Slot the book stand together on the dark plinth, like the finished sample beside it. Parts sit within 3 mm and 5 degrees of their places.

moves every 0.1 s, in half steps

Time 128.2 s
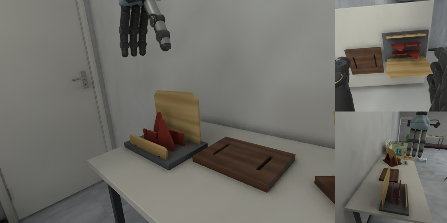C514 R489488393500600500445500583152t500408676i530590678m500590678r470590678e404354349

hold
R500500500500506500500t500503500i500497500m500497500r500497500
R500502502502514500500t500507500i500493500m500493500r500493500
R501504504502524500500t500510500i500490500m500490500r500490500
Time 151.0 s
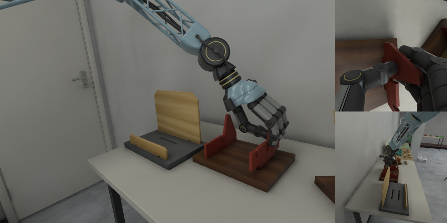C514 R568558380547585476550452428000t500500666i530522679m500522679r470522679e448424414

R500510500
R500512500
R500512500
R500512500
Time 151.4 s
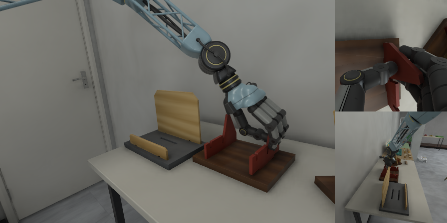C514 R568561380547585477550452428000t500500666i530522679m500522679r470522679e449426413

R500510500
R498508500
R498504500
hold
hold
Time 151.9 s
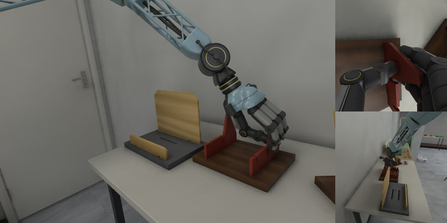C514 R568562380547585477550452428000t500500666i530522679m500522679r470522679e449427413

Rt500490502i500508500m500508500r500507500
Rt500491500i500507500m500507500r500506499
Rt500492498i500506499m500506499
Rt500490501i500506500m500506500r500507500
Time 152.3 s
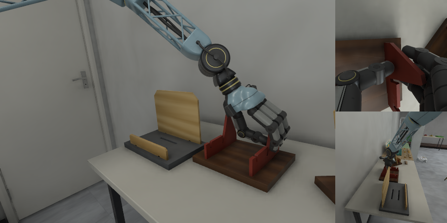C514 R568562380547585477550452428012t500493665i530528678m500528679r470527678e449427414

Rt500482507i500502500m500503500r500505500
Rt500483508m500502500r500503500
Rt500487507
Rt500491505m500500499
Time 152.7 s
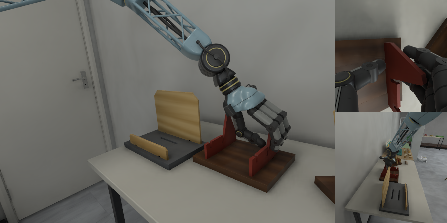C514 R568562380547585477550452428031t500477673i530530679m500530679r470531678e449427413

Ri500500499
hold
Rt500498502
Rt500498501
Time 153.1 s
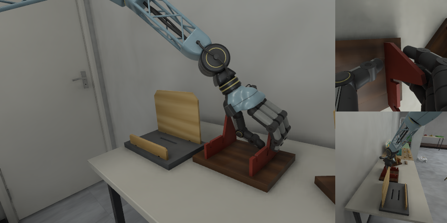C514 R568562380547585477550452428035t500472676i530530678m500530678r470531678e449427413

hold
hold
hold
hold
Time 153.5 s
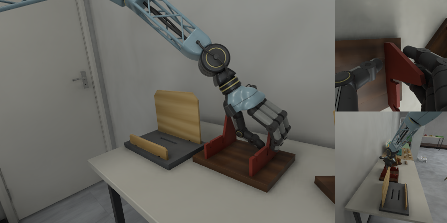C514 R568562380547585477550452428036t500471676i530530678m500530678r470531678e449427413

hold
hold
hold
R502476498i500499500m500499500r500498500
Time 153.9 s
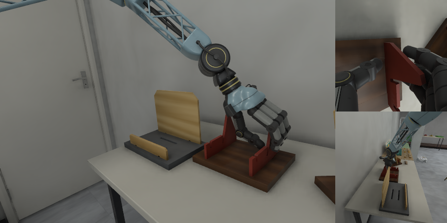C514 R568562380547585477550452428036t500471676i530530678m500530678r470531678e449427413

R502448498i500501500m500501500r500499500
R504422497t500504499i500499500m500498500r500497499
R502414496500502502500t500500499m500499500r500498500
R498406498500498502500i500501500m500500501r500499500
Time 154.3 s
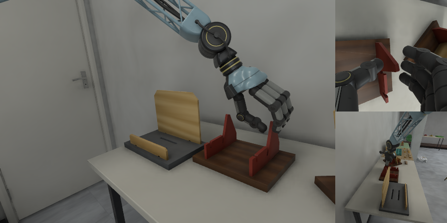C514 R568546379547585476550453427033t500473675i530530678m500529678r470529678e446418413

R488402500499494504500t500504499i500498500m500498500r500497500
R473398505497486506500t500509498i500496499m500495499r500495499
R461402509497478508500t500513496i500493499m500493498r500493498
R444414515497472508500t500496501i500498500m500498500r500499500
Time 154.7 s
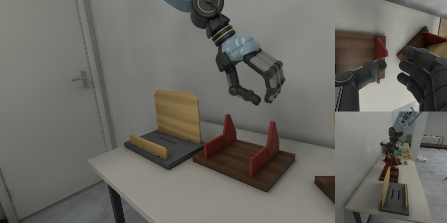C514 R562526381546587481560454435021t500481673i530526677m500525677r470524677e438401408

R433428516495468509500i500500501r500502501
R427448521495464511500m500502501
R427464523494462513500
R425476521494464513500
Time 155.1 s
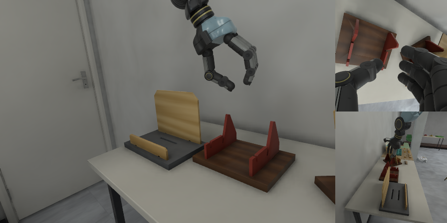C514 R547516385544589489578456454031t500472676i530527678m500526678r470526678e428382399

R425484521495464511500
R425492523495464511500
R425496523496464514500
R425502523496464514500
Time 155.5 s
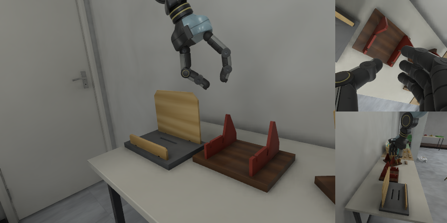C514 R531514390539592496590462478032t500471676i530527678m500526678r470526678e421372390

R425506523494464513500
R425510523494464513500
R424510525495464511500
R425514523496464512500
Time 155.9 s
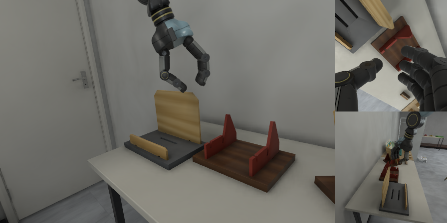C514 R516516396532595502595468504032t500471676i530527678m500526678r470526678e416366383

R425518523496464514500
R426524525494464513500
R426528525494464513500
R426532525495464511500
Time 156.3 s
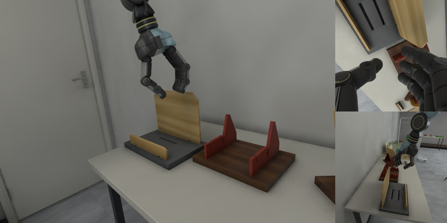C514 R500521401523597505593477529032t500471676i530527678m500526678r470526678e414363379

R428538523496464512500
R428550523496464514500
R428560523494464513500
R435574522495466511500
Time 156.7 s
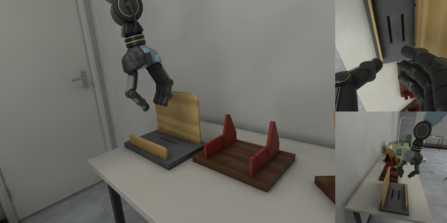C514 R485532406513599506583486553032t500471676i530527678m500526678r470526678e417365378

R441586519497470510500
R458592513499478508500
R473588509499486506500
R485572504499492504500
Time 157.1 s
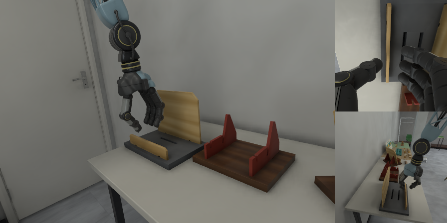C514 R477550409507600506575491565032t500471676i530527678m500526678r470526678e428375382

R494554501
R498528500
hold
hold
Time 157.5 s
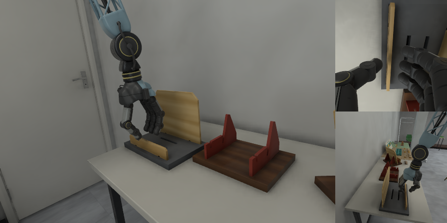C514 R476556409507600506575491566032t500471676i530527678m500526678r470526678e433379384

hold
R500524498t500501500i500498500m500498500r500498500
R500548498498500498500t500504500i500495500m500495500r500495500
R500556500
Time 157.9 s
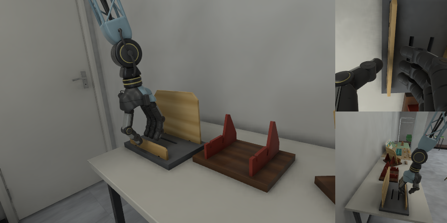C514 R476562408507600505575491566028t500473676i530524678m500524678r470524678e436383386

R500546502t500504500i500495500m500495500r500495500
R500526500t500500501i500499500m500499500r500499500
Rt500505499i500497499m500497499r500497499
R500500500t500501500i500499500m500499500r500499500
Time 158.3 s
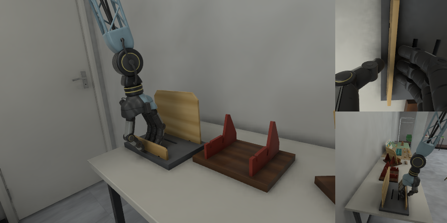C514 R476567409508600505575491566021t500476676i530521678m500520678r470520678e439388389

Rt500503499r500498500
Rt500501500r500499500
Rt500504500i500496500m500496500r500496500
Ri500495500r500495500
Rt500504500i500495500m500495500
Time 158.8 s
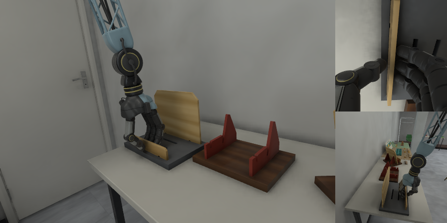C514 R476567409508600505575491566014t500480675i530517678m500517678r470516678e439388388

Rt500504500i500495500m500495500r500495500
Rt500504500i500495500m500496500r500495500
Rt500504500i500495500m500495500r500495500
Rt500504500i500495500m500495500r500495500
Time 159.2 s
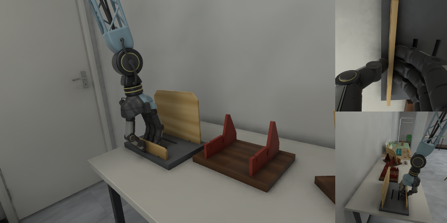C514 R476567409508600505575491566006t500483676i530512678m500512678r470512678e439388388

Rt500499500i500495500m500495500r500500499
Rt500503499i500498499m500499499r500498499
Rt500511495i500495497m500496497r500494497
Rt500520491i500492496m500492496r500490496
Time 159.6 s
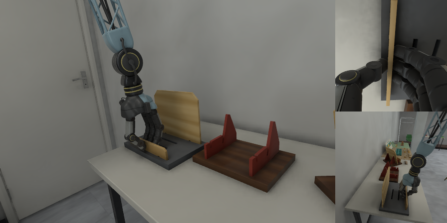C514 R476567409508600505575491566004t500484675i530511678m500511677r470511678e439388388

R500498500t500521490i500490496m500491496r500489496
R500478500502498500500t500519491i500490496
R500454498
R511428493m500490496
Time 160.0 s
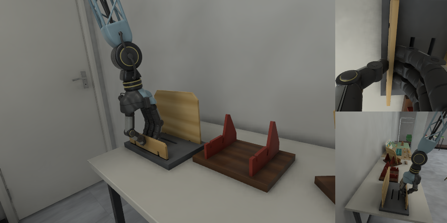C514 R477561408508600506574490566003t500485675i530511678m500511677r470510678e437384386

R522414489
R543410477
R559414467
R574426459
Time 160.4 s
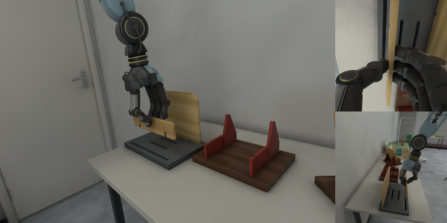C514 R486543403508600506574490566002t500485675i530511678m500511677r470510678e429374377

R582438456
R589450451
R593458449
R595468448
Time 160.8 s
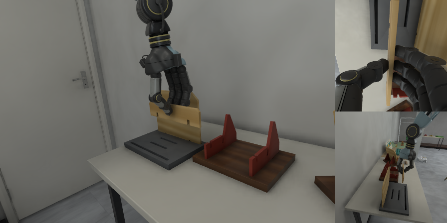C514 R504533393507600506574491566002t500485675i530511678m500511677r470510678e431372366

R597476448
R598488446498502500500
R598502446
R595522450
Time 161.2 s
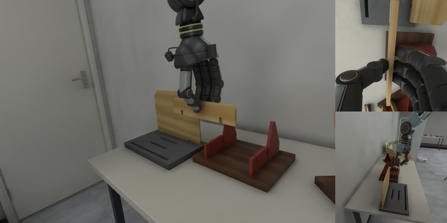C514 R524531382507600505575492566002t500485675i530511678m500511677r470510678e439378360

R589540453
R572560461
R554570471
R531566482
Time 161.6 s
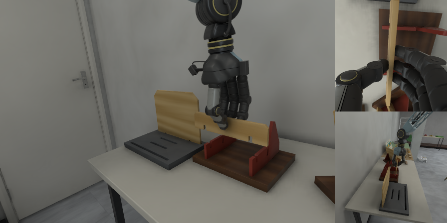C514 R538543374506600505575492566002t500485675i530511678m500511677r470510678e451392356

R515552492
R504528499
R500510502
hold
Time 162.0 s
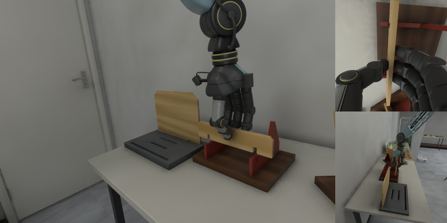C514 R539549373507600505575491566002t500485675i530511678m500511677r470510678e455397355

hold
hold
R500504502
R499508504498498498500m500491497r500489495
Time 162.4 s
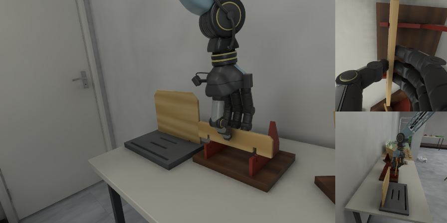C514 R539549374507600505575491566002t500485675i530511678m500511677r470510678e455397356

R499510504
R498510502
R500512498
R500512500
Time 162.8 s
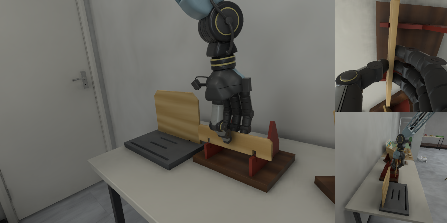C514 R539552374508600504574491567002t500485675i530511678m500510678r470510678e456398357

R500512500
R500510500
R500510500
R500510500
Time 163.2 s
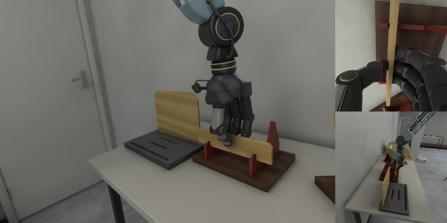C514 R539554374508600504574491566002t500485675i530511678m500510678r470510678e457400357

R498512500
R498512500
R500512500
R500512500
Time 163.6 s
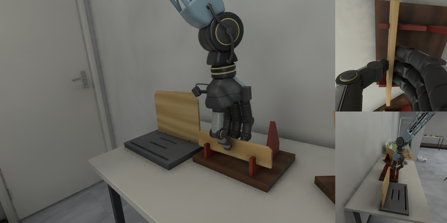C514 R539557374508600504574491566002t500485675i530511678m500510678r470510678e458401357

R500512500
R500510500
R500510500
R500510500
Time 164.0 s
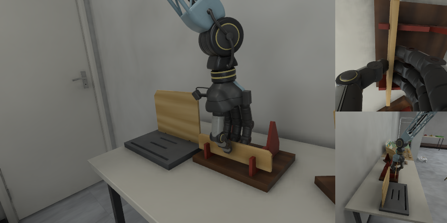C514 R539559374508600504574491567002t500485675i530511678m500510678r470510678e459403357

hold
R500502500
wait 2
Rt500509496i500495498m500495498r500494498
Rt500501500i500499500m500499500r500499500
Rt500499500i500501500m500501500r500501500
hold
Rt500499500i500501500m500501500r500501500
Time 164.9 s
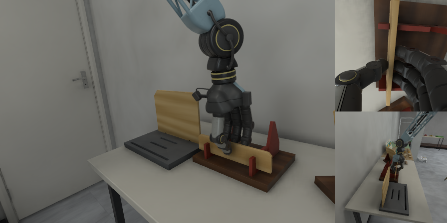C514 R539560374508600504574491566006t500483675i530512678m500512678r470512678e459403357

Ri500501500m500501500r500501500
Rt500495500i500506500m500506500r500506500
Rt500490500i500511500m500511500r500512500
Rt500486500i500513500m500513500r500514500
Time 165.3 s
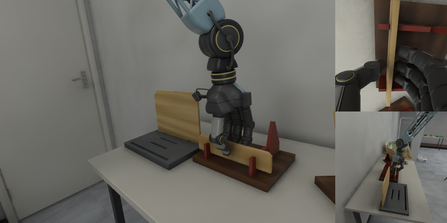C514 R539560374508600504574491567018t500477675i530519678m500519678r470519678e459403357

Rt500491500
Rt500496500
hold
R500488500
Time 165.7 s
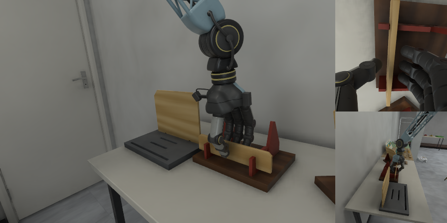C514 R539560374508600504574491567032t500471676i530526678m500526678r470527678e459403357

R498464500
R498436504
R493414507502500500500
R488406519504500499500e455438502
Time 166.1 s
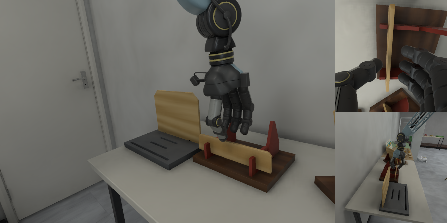C514 R538546375509599505574490566032t500471676i530526678m500526678r470527678e454396356

R482404528504500497500e447434505
R472406543505500495500
R467410550507500493500
R463416556509500493500
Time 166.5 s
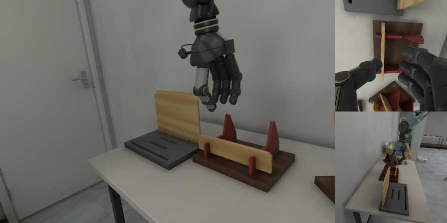C514 R533527384514599510574483566032t500471676i530526678m500526678r470527678e442382358

R460424559509500493500
R457430567509500493500
R453434571509500491500
R450440572509500491500
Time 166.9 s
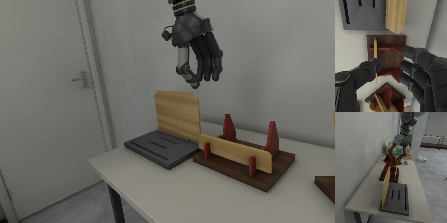C514 R524512398520597516572475564032t500471676i530526678m500526678r470527678e430370359

R450446576509500491500
R449460582509500491500
R445474586509500493500
R443494585509500493500
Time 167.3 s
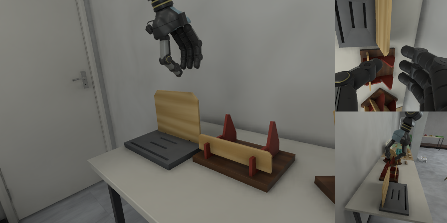C514 R513505415526594522571466562032t500471676i530526678m500526678r470527678e418363363

R447514586507500495500
R452538577504500497500
R462556562504500497500
R473560539
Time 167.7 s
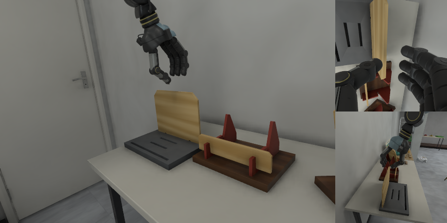C514 R505513430529592525570462561032t500471676i530527678m500526678r470527678e417363371

R485552520
R493536509
R498518502
hold
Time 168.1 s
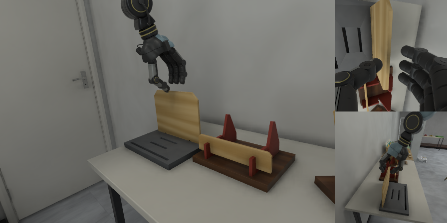C514 R503520432529592525569462561032t500471676i530527678m500526678r470527678e420367375

hold
hold
R502520500
R502542502500498498500
